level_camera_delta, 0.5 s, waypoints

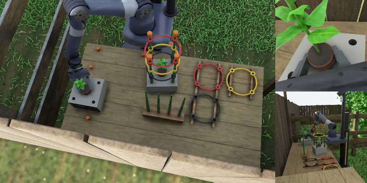R -417 1309 484, 26 56 -79, -95 0 -31, 57. Base. Camera 2087, -8 94 33, 100 8 0

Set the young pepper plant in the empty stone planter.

R501501500500500500516 B500500500
